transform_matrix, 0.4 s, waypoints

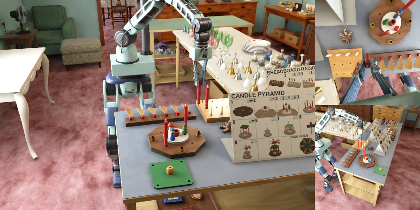R 506 326 233, -1 1 -100, 18 -98 -1, 16. Base. Camera 1815 -101 794, -88 14 -45, 17 99 -2
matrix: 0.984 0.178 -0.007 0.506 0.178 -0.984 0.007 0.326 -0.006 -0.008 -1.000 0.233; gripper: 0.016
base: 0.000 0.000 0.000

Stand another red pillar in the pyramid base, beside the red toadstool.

matrix: 0.984 0.177 -0.008 0.567 0.177 -0.984 0.002 0.190 -0.007 -0.003 -1.000 0.213; gripper: 0.008
